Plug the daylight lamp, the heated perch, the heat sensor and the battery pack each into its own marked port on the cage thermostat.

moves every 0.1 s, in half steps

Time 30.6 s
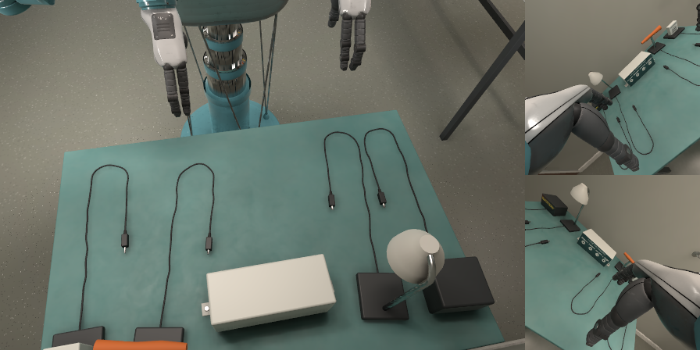C559 R466629372500600500515500401096t515488623i521606624m504606625e390596400 L539618390500600500485500599096t515512623i521394624m504394625e595598448

hold
B505500501
B517500502
B533500504
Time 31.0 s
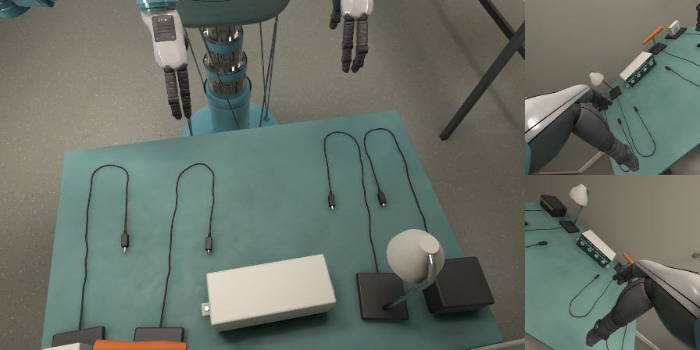C559 R466629370500600500515500401096t515488623i521606624m504606625e391596397 L540617389501600500485501599096t515512623i521394624m504394625e595598445

B546500506
B552500506
B550500506
B541500505
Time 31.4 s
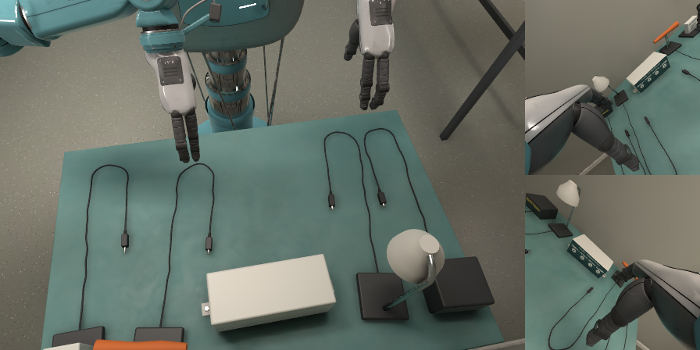C559 R472630345500600500517500401096t515488623i521606624m504606625e395596374 L546618365500600500483500599096t515512623i521394624m504394625e599598426

B528500504
hold
hold
hold
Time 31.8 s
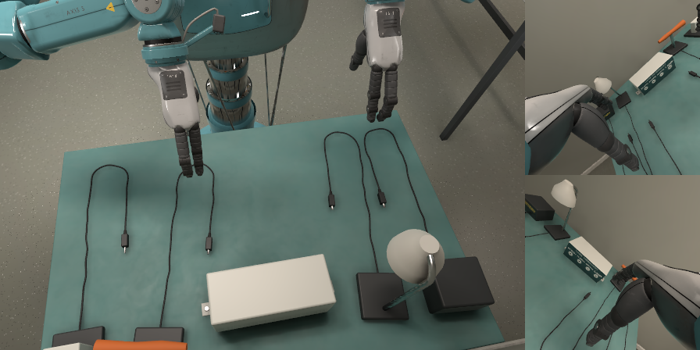C559 R474629341500600500518500402096t515488623i521606624m504606625e397596366 L547618362500600500483500598096t515512623i521394624m504394625e601598420

hold
hold
hold
hold
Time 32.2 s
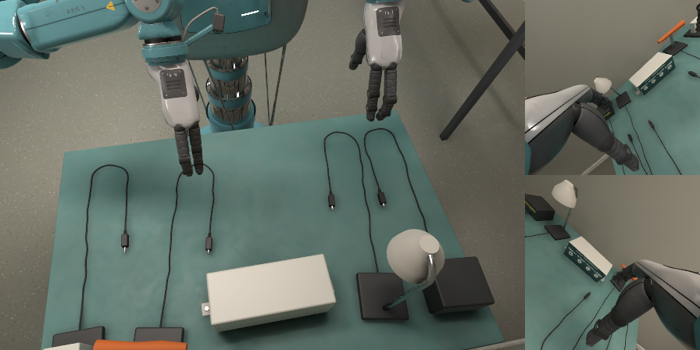C559 R474630341500600500518500402096t515488623i521606624m504606625e397596367 L547618362500600500483500598096t515512623i521394624m504394625e601598420

hold
hold
R497498495500496500500t500502501i500498501m500497500 L500500498500504500500t500498501i500502501m500503500
R494496492500488500500t500508501i500492501m500492500 L499500498500510500500t500492501i500508501m500508500
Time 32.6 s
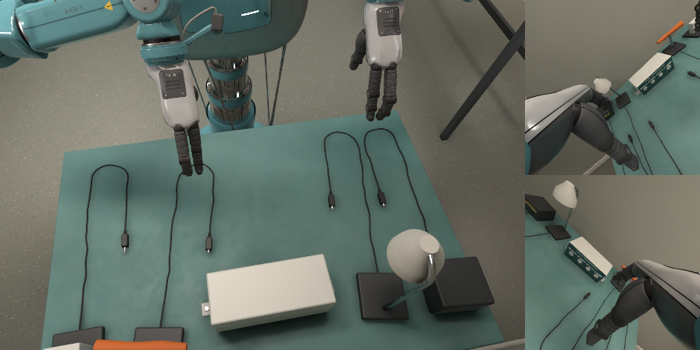C559 R473629340500600500520500402096t515489623i521604625m504605625e397596367 L547618361501600500485500599096t515511624i521396625m504395625e601598421

R489492487498480501500t500511501i500489501m500488500 L499502494499518498500t500489501i500511501m500512500
R486490480498472501500t500512500i500487500m500488500 L498502489499526498500t500488500i500513500m500512500
R483488475498466501500t500512500i500489500m500488500 L499504487499534498500t500488500i500511500m500512500
R479488475497462503500t500512500i500489500m500488500 L499504487496536499500t500488500i500511500m500512500
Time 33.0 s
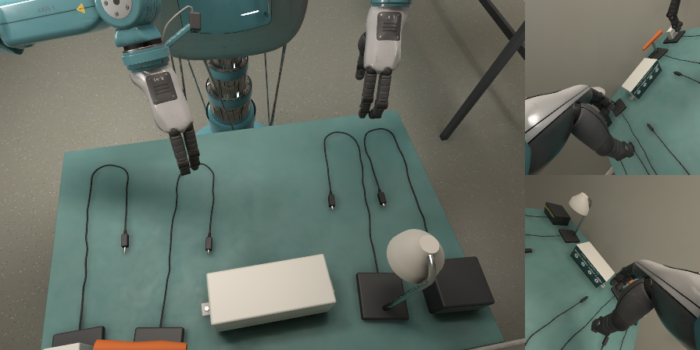C559 R470627336499600498540499408069t515505624i521588625m504589625e390593369 L547618359502600499505501600069t515495624i521412625m504411625e602598423

R479488475495462503500t500514500i500488500m500488500 L497502487496536499500t500486500i500512500m500512500
R479488475496462501500t500513500i500489500m500488500 L497502487499536498500t500487500i500511500m500512500
R480488473498462501500t500511500i500490500m500489500 L497504487499536498500t500489500i500510500m500511500
R480486473498462501500t500508499i500494499m500497499 L499504487497536497500t500492499i500506499m500503499
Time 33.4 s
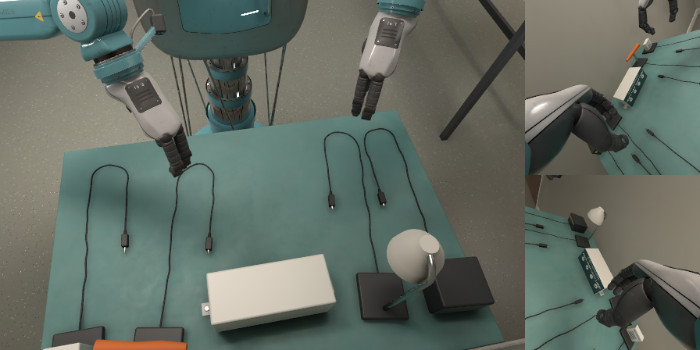C559 R466625331498600495561498421043t515518624i521576626m504576625e383590372 L546619357503600497528502596043t515482624i521424626m504424625e604597426

R479486475498462501500t500498500i500498500m500499500 L499504487496538499500t500502500i500502500m500501500
R479486475497462503500t500501500i500499500m500498500 L499502487498538500500t500499500i500501500m500502500
R479488475497460503500t501512498i500491499m500494499 L499502487499536498500t501488498i500509499m500506499
R480488473495460503500t500501500i500499500m500498500 L499502487497536497500t500499500i500501500m500501500
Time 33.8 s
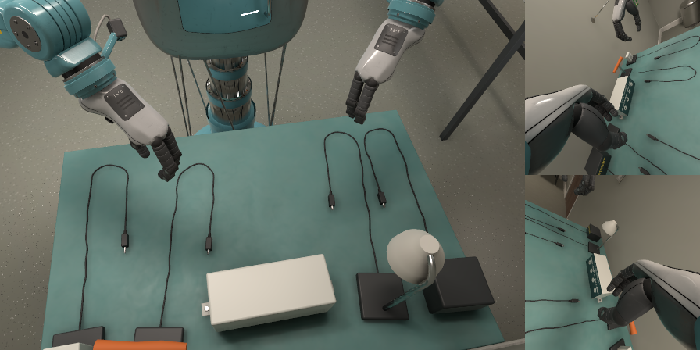C559 R462622326497600493581498441034t515523624i521571625m504572625e379587373 L546620354503600494553503585034t516477624i521429625m504428625e605596426

R478488472496462501500t500508499i500495499m500497500 L497504487497536497500t500492499i500505499m500503500
R479488475498462501500t499495501i500504501m500501501 L497504487499536498500t499505501i500496501m500499501
R479488475497462503500 L499504487499536498500
R479488475497462503500t500495501 L499504487499536498500
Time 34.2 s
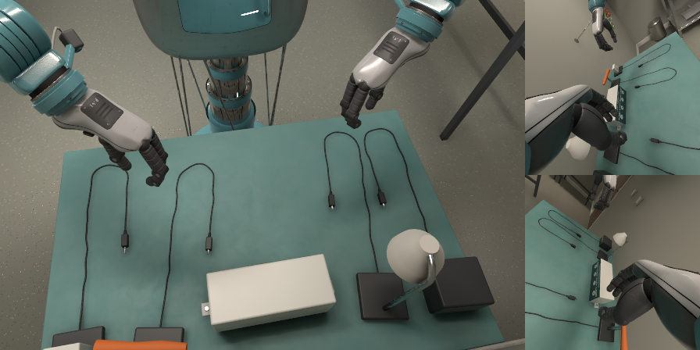C559 R457619319498599489595498469034t515523624i521572626m504572625e379586373 L545620351503600492576503565034t515477624i521428626m504428625e603596424

R479488475497462503500m500501500 L499504487497536497500i500499500
R479488475495462503500e515488487 L497504487497538497500
R483490477495468503500 L497502487499538498500
R488492483498474501500 L499502487499536498500
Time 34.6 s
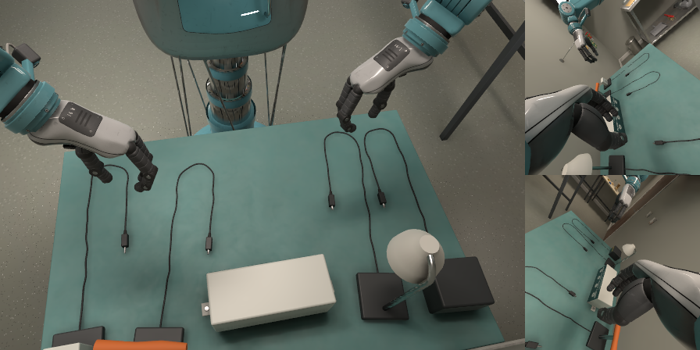C559 R453617314500599487600499494036t515521625i521572626m504572625e382584371 L545621348502599489591503542035t515478624i521428626m504428625e601597419

R491494488500482502500 L499504487499536498500
R494496492500488502500 L499504487497536497500
L499504487497536497500
L498504489499534498500
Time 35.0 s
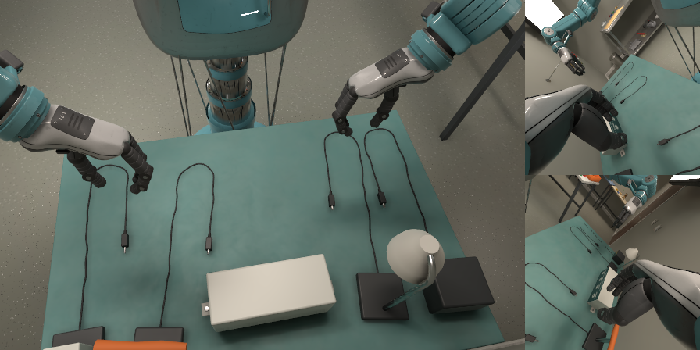C559 R452616313500599486600500502036t515521625i521572626m504572625e384583369 L544622345501599487599502517035t515478624i521428626m504428625e597597414

L498502491499530498500
L500502492499524498500
L499502494499516498500
L499502496500510498500
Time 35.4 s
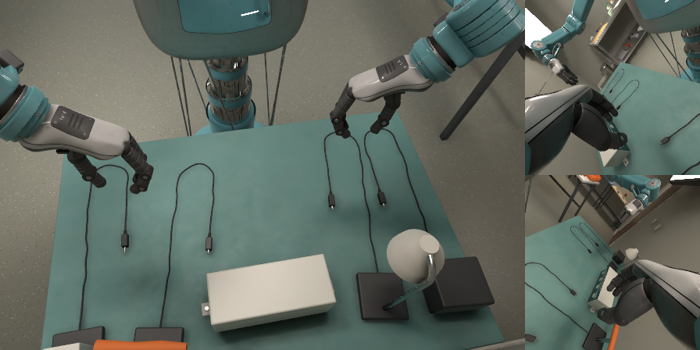C559 R452616313500599486600500501036t515521625i521572626m504572625e384583369 L544622344500599486600500502035t515478624i521428626m504428625e594597410

hold
hold
hold
R500504500 L500502500
R500512500e502520499 L500510500e502512500
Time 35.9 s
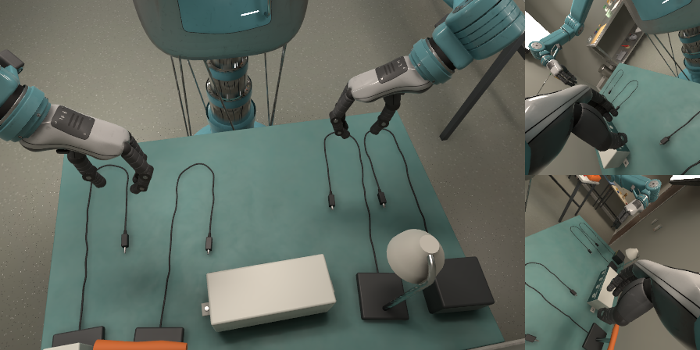C559 R452616313500599486600500501036t515521625i521572626m504572625e384583369 L544622344500599486600500500035t515478624i521428626m504428625e593596409

R500522498e505540497 L500522500e500528498
R500534498e505554495 L500534498e499544496
R500542498e503558495 L500542498e499554496
R500550500e501564494 L500550500e499560496
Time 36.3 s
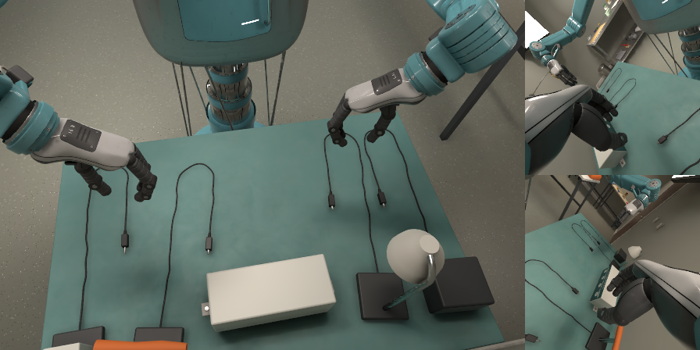C559 R452623313500599486600500501036t515521625i521572626m504572625e385594368 L544629344500599487600500501035t515478624i521428626m504428625e593605408

R500554500e501566494 L500554500e501560496
R500552500e501562494 L500554500e501558496
R500548500e499556494 L500548500e503552497
R500542500e499550494 L500540500e503548495
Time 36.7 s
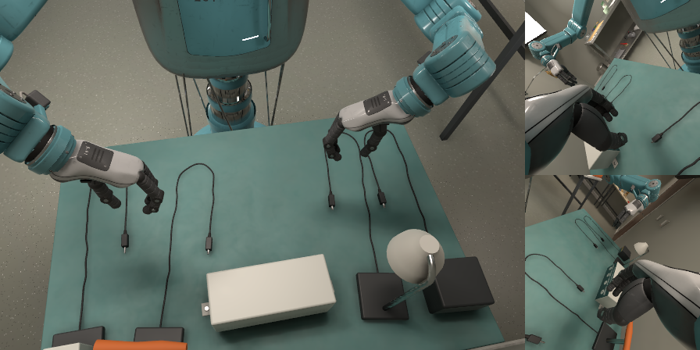C559 R452633313500599486600500501036t515521625i521572626m504572625e385607368 L544639344500599487600500500035t515478624i521428626m504428625e594617408

R500540500502500500500e500550492 L500540500e503548495
R500540500e500550492 L500540500e504548493
R500542498e498552491 L500542498502500500500e504548493
R500544500e497554493 L500544498e506550493
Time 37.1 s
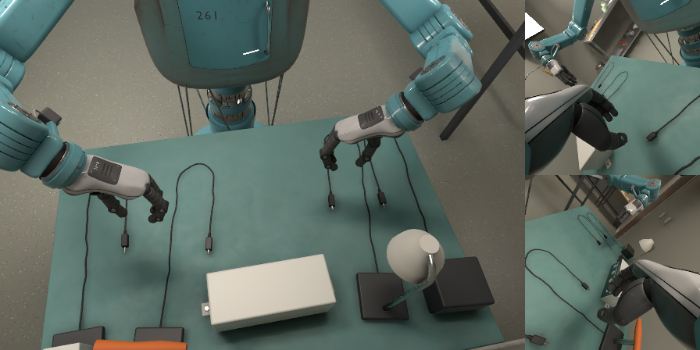C559 R452642313500599487600500501036t515521625i521572626m504572625e385617366 L544648344500599487600500500035t515478624i521428626m504428625e594627406

R500546500e497556493 L500546500e505552495
R500542500e497552493 L500542500e505550495
R500540500e497550493 L500540500e505548495
R500542500e496550493 L500540500e505548495
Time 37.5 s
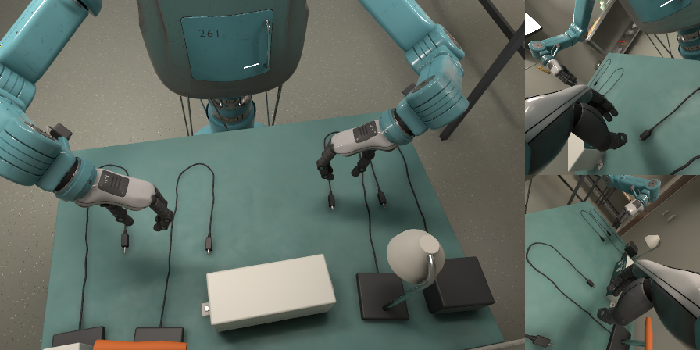C559 R452651313500599487600500501036t515521625i521572626m504572625e384629364 L544657343500599487600500501035t515478624i521428626m504428625e596638405

R500542500e496552493 L500542500e505550495
R500540500e496550491 L500540500e506548493
R500540500e496550491 L500540500e508548494
R500542500e498554491 L500542500e508550494
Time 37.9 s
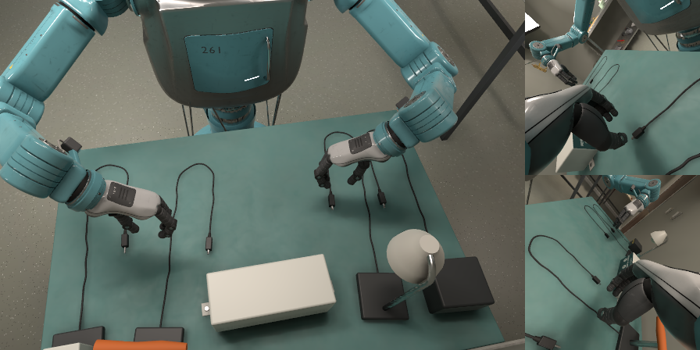C559 R452661313500599487600500501036t515521625i521572626m504572625e383639363 L544667343500599487600500501035t515478624i521428626m504428625e597648404

R500542500e498556491 L500542502e508550494
R500538500e498554491 L500540502e508550494
R500530502e496548489 L500530500498500500500e508546492
R500520502498500500500e498538491 L500520500e506534491
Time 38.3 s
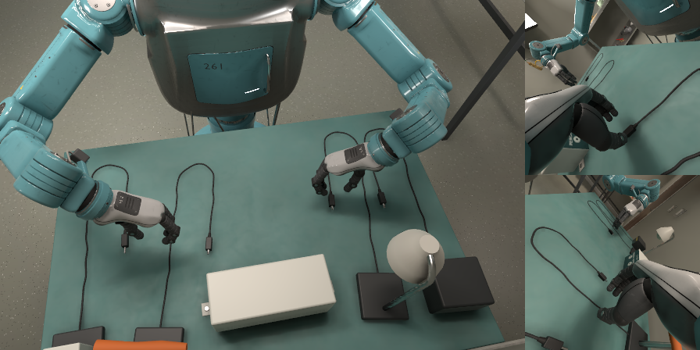C559 R452669313500599487600500501036t515521625i521572626m504572625e383650361 L544675344500599487600500501035t515478624i521428626m504428625e598658402

Re499522496 Le503518495
L500502502
hold
hold
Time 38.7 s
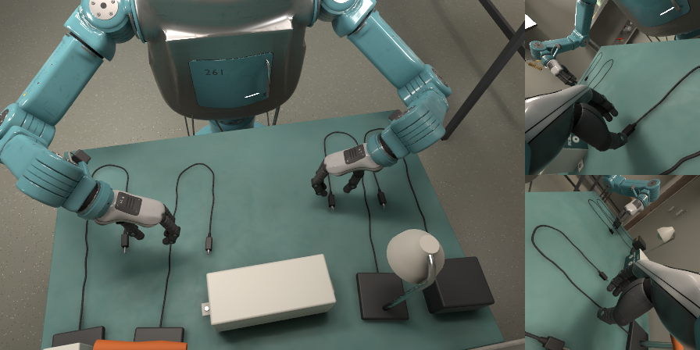C559 R452669313500599486600500501036t515521625i521572626m504572625e383653360 L544675344500599486600500501035t515478624i521428626m504428625e599660402

hold
hold
L500508500t500497500i500504500m500504500
L500516500t501496499i500503499m500502499
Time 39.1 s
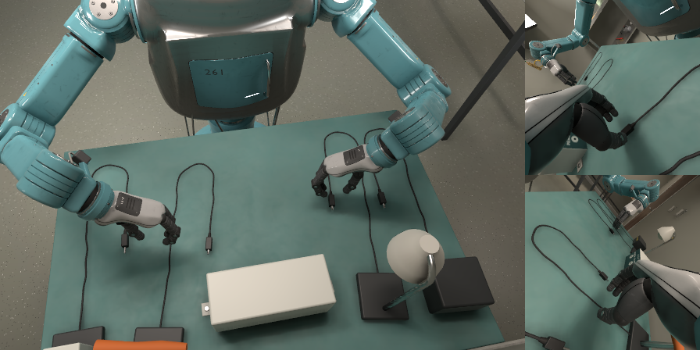C559 R452670313500599486600500501036t515521625i521572626m504572625e383653360 L544677344500599486600500501032t515477624i521430626m504430625e599660402

L500526500t501483496i500511497m500506498
L500534500t500497500i500503500m500503500
L500536500t501490498i500507499m500504499
L500530498t499506502i500497502m500500501
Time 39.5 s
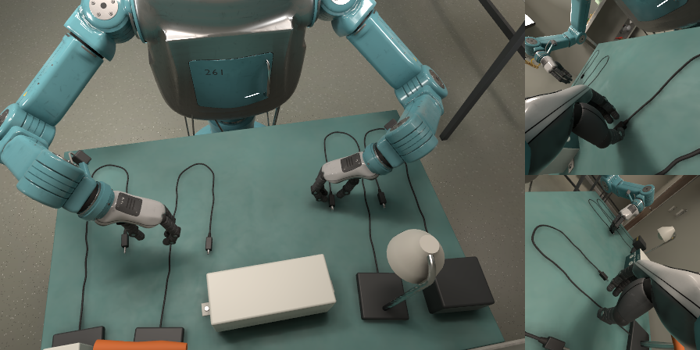C559 R452670313500599486600500501036t515521625i521572626m504572625e383653360 L544683344500599486600500501019t515469623i521436624m504434625e599663404

L500522498t500494499i500504499m500502500
L500514500t499506502i500496501m500499501
L500508500
L500504500t500506501
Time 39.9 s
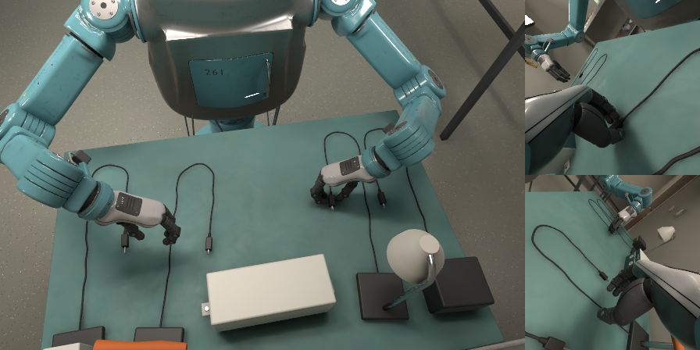C559 R452669313500599486600500501036t515521625i521572626m504572625e383653360 L544685344500599486600500501021t515471624i521436625m504434625e598664405

Li500495501
L500504500500502500500t500503500
Li500495501
Lt500502500i501494501
Lt500496500i500502501m500505500
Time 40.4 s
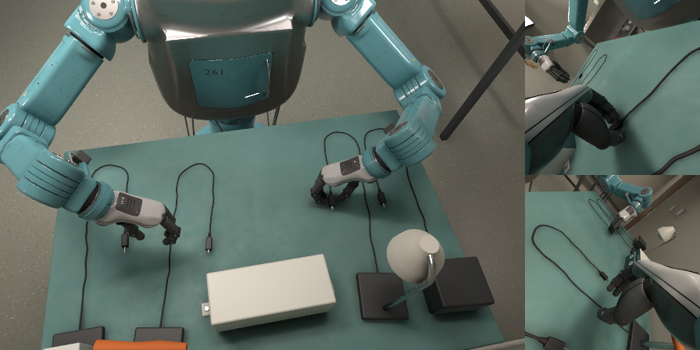C559 R452670313500599486600500501036t515521625i521572626m504572625e383653360 L544685344500599486600500500024t515473624i521435625m504434625e598664405

hold
Lm500505500
Lt500496500i500505500m500505500
Li500506500m500505500
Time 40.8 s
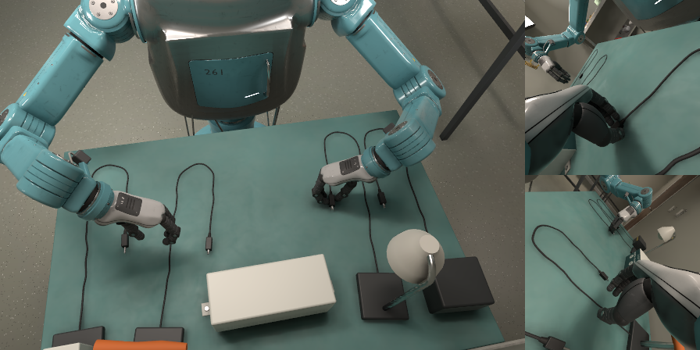C559 R452670313500599486600500501036t515521625i521572626m504572625e383653360 L544685344499599486600501500014t515468624i521438626m504440625e598664405

Lt500497500i500506500m500505500
Lt500496500i500507499m500505500
Lt500501500i500507499m500500499
Lt500499500i500503499m500501499
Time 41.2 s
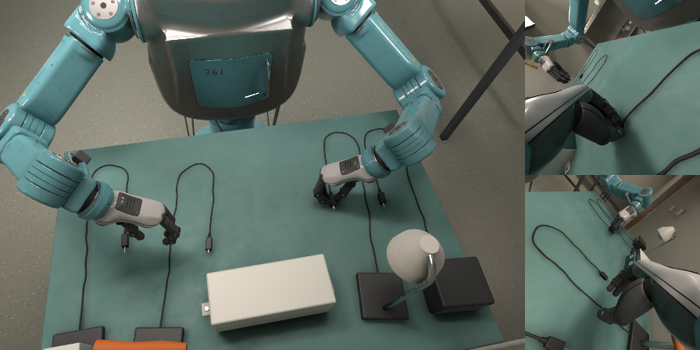C559 R452670313500599486600500501036t515521625i521572626m504572625e383653360 L544685344499599486600501500010t515468625i521442626m504443626e598664405

Lt501492498i500506498m500503499
Lt502484495i500509496m500506498
Lt502480493i499512495m500507497
L500498500
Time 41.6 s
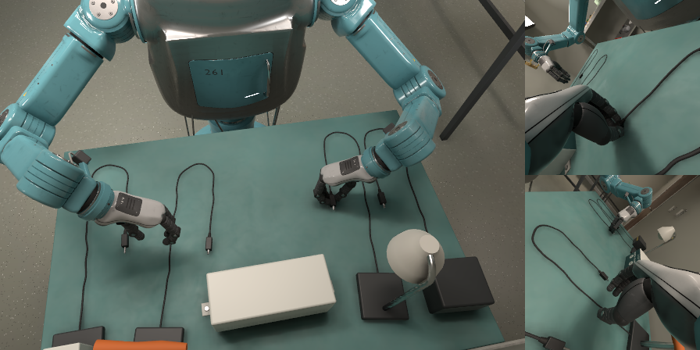C559 R452670313500599486600500501036t515521625i521572626m504572625e383653360 L544685344499599486600500500007t515466624i521443625m504444625e598664405

L499484498500498498500i499512496m501507497
L486462490500496500500
L469438482500494500500
L445438471500494500500
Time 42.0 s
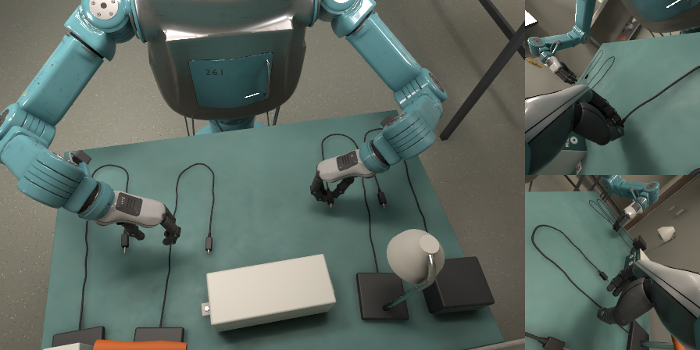C559 R452670313500599486600500501036t515521625i521572626m504572625e383653360 L541678342500599486600500502007t515466624i521443626m505444625e597662400

L424458457500494500500
L407480449500492500500
L402492446500492500500
L402496446500492500500
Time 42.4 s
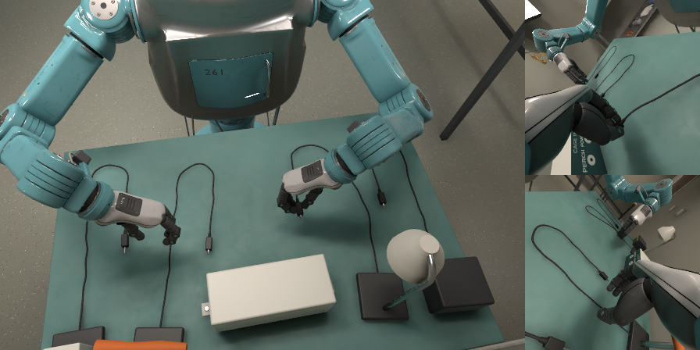C559 R452670313500599486600500501036t515521625i521572626m504572625e383653360 L521672331501599487600500508007t515466624i521443626m505444625e584659385

L402496446500492502500
L402496446498492501500
L402496446498492500500
L402496444498492500500
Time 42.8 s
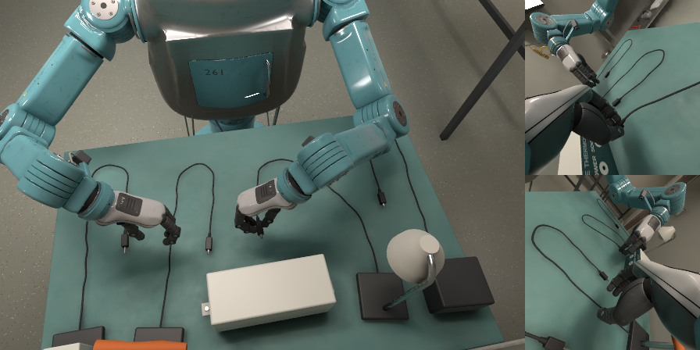C559 R452670313500599486600500501036t515521625i521572626m504572625e383653360 L500671319502599487599499514007t515466624i521443626m505444625e568656374

L405498443498492501500
L423510445498492501500
L448526449
L475532457
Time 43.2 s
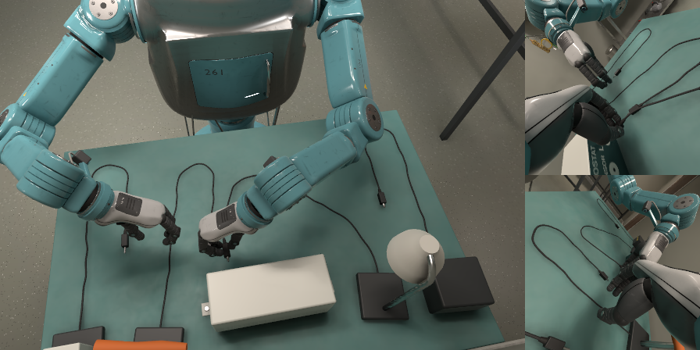C559 R452670313500599486600500501036t515521625i521572626m504572625e383653360 L486674308503599487598499518007t515466624i521443626m505444625e552650367

L493530470
L502520482
hold
hold
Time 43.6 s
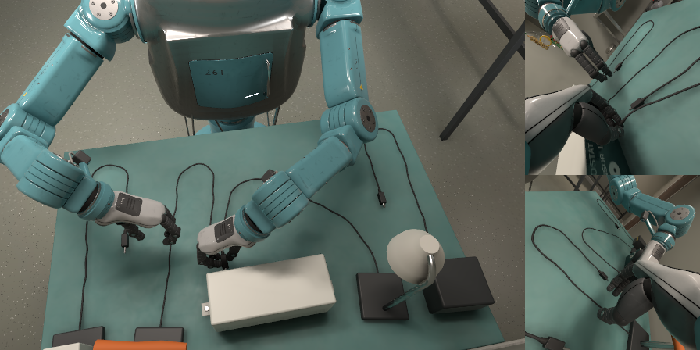C559 R452670313500599486600500501036t515521625i521572626m504572625e383653360 L485677305502599486598500518007t515466624i521443626m505444625e549650367

hold
L499500498500504500500
L497500493500510500500
L498500491
L500500490e499484496
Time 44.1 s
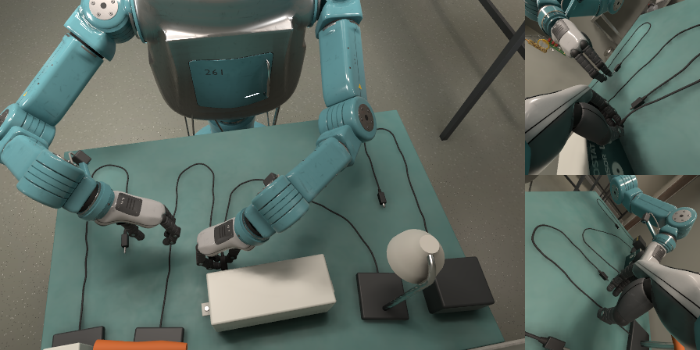C559 R452670313500599486600500501036t515521625i521572626m504572625e383653360 L485677304502599486599500513007t515466624i521443626m505444625e547649367

L502500492e503484495
L504500493m500508496e503486495
L501500494
L502500492
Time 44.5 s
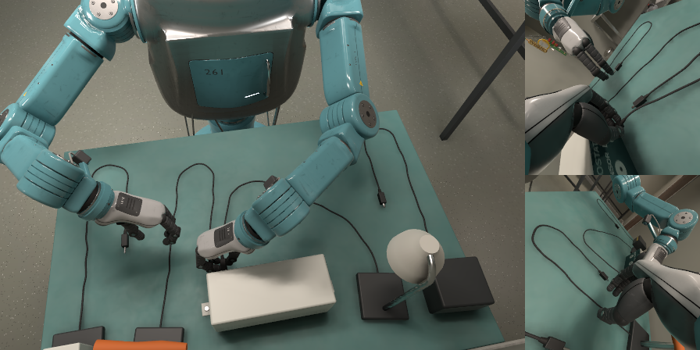C559 R452670313500599486600500501036t515521625i521572626m504572625e383653360 L485677303502599486599500513007t516466624i521443626m505444625e548646366

hold
hold
hold
L503502495
L504502493e501490496
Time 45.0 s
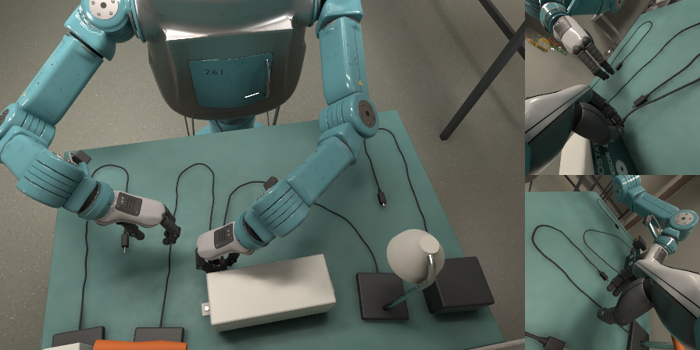C559 R452670313500599486600500501036t515521625i521572626m504572625e383653360 L485677302502599486599500513007t516466624i521443626m505444625e547646366

L504500491e503486497
L505500489e503486497
hold
hold
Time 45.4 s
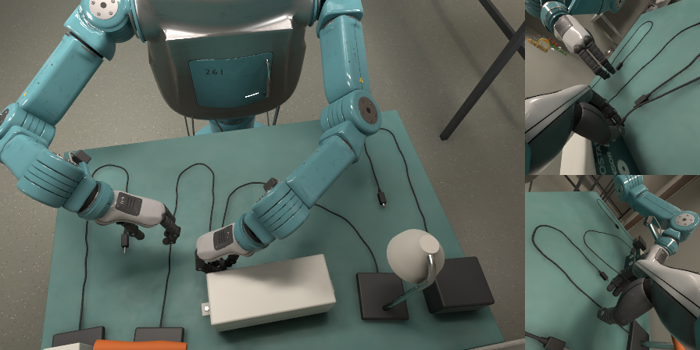C559 R452670313500599486600500501036t515521625i521572626m504572625e383653360 L485677302502599487599500513007t517466624i521443626m505444625e548644365

Lt499483494
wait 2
L506502493t499477491i499516494m500509496
L506502491t499476490i499517493m500510495
L509502488
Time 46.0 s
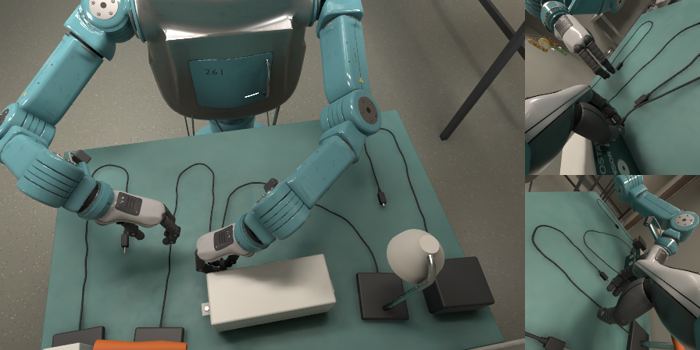C559 R452669313500599486600500501036t515521625i521572626m504572625e383653360 L485677302502599487599500513006t517465624i521443626m504444625e548644365

L510502486
L512504484
L512504482
L512502482e501484496
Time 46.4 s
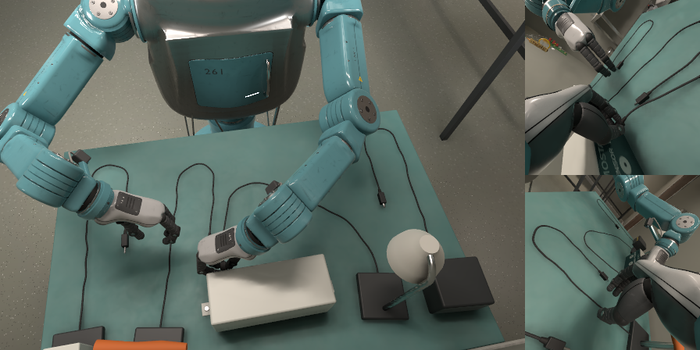C559 R452669313500599486600500501036t515521625i521572626m504572625e383653360 L486677300501599487599500513006t518465624i522443626m504444625e547643365

L510502484t497477491e503482497
L510504486
L510504484
hold
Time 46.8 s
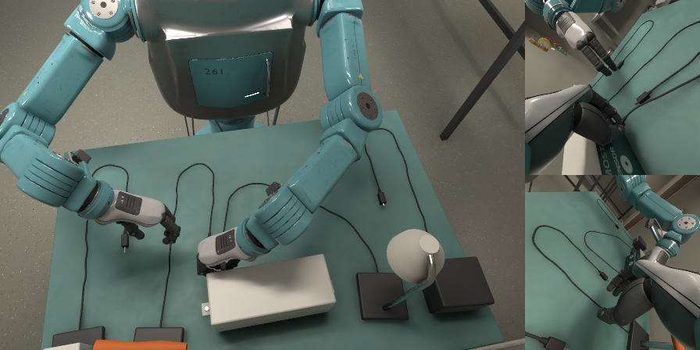C559 R452669313500599486600500501036t515521625i521572626m504572625e383653360 L486677300501599487599500512006t518465624i522443626m504444625e547641364

Lt500476490i498518492m501509496
hold
hold
hold
L508504492
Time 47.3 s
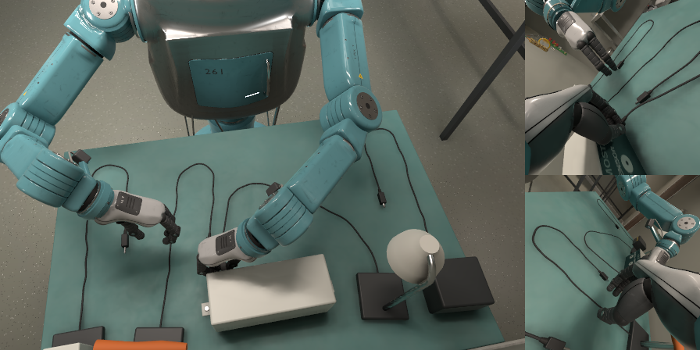C559 R452669313500599486600500501036t515521625i521572626m504572625e383653360 L486677300501599487599500512006t520465624i520443626m505444625e547641364

L505504497
L502504499
L501502502
L501502502
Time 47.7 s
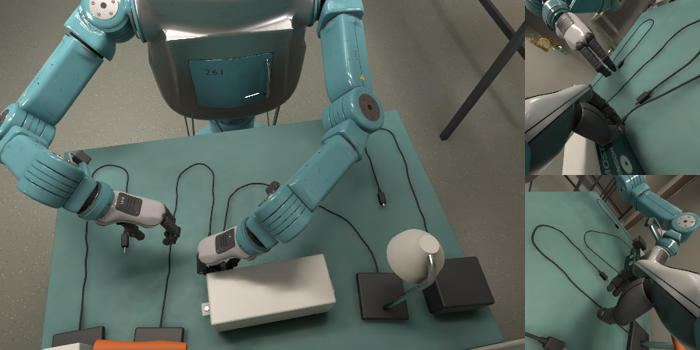C559 R452670313500599486600500501036t515521625i521572626m504572625e383653360 L486677300502599486599500513006t518465624i519443626m505444625e548642365

L499502504
hold
hold
L500502500t501482494i500513495m500507497
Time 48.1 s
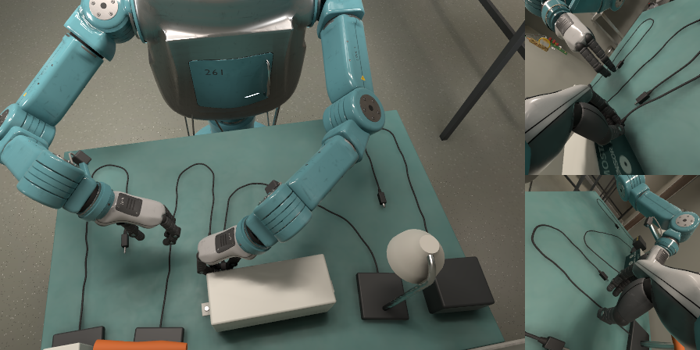C559 R452670313500599486600500501036t515521625i521572626m504572625e383653360 L486677300502599486599500513006t518465624i519443626m505444625e549642365

Lt500494498i500505498m500503499
Lt500501500i500499500m500499500
Lt500501500i500499500
Lt500501500i500498500m500498500
L500498500t500502500i500498500m500498500
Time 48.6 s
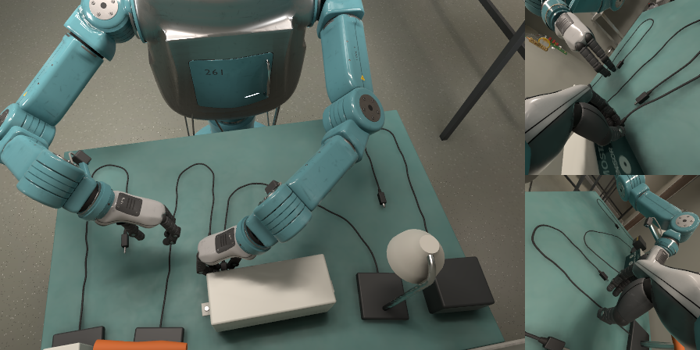C559 R452670313500599486600500501036t515521625i521572626m504572625e383653360 L486677300502599486599500513011t518468624i519441626m505442626e548642365

L499488504t500505500i500493500m500493500
R502500500 L499474512t499511500i501488500m500488500
R510500502 L511456523t498510500i501489500m500488500
R523500506 L525446533t498506500
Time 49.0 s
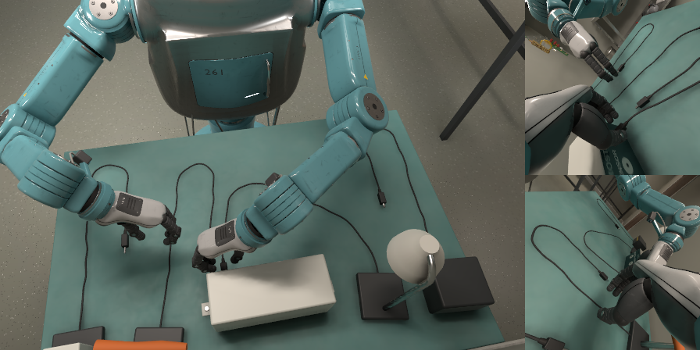C559 R453670313500599486600500501036t515521625i521572626m504572625e383653360 L486672303502599486599500513031t517477624i520430626m505431626e551641365

R545500509 L554462540500502500500i501497500
R565502511500498500500 L580486544
R579506513 L594502545502502500500e593520532
R581510513 L596504545e592516538
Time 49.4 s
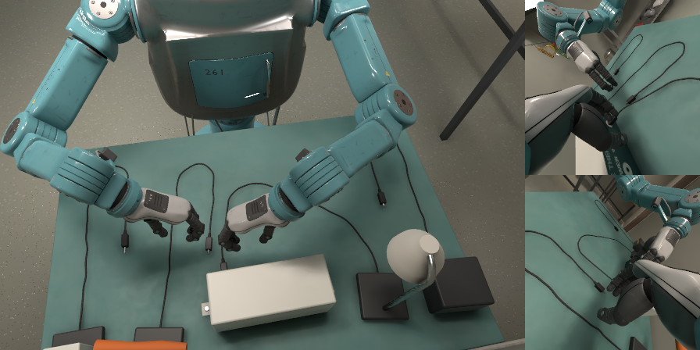C559 R465670315500599486600500502036t515521625i521572626m504572625e391655356 L501667312502599486599500513036t515479624i521428626m505427626e568643369

R567516512 L596506545
R549522510 L596506545502502500500
R529522507 L596506545
R514520503 L596504545
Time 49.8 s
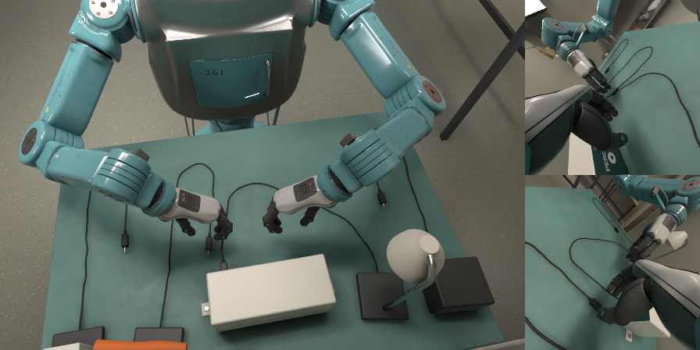C559 R476674317500599486600500502036t515521625i521572626m504572625e398657353 L521668321501599486599500512036t515479624i521427626m505427626e585647379

L597504543
R500504500 L597506543502502499500
L596506545
L594504545500502500500
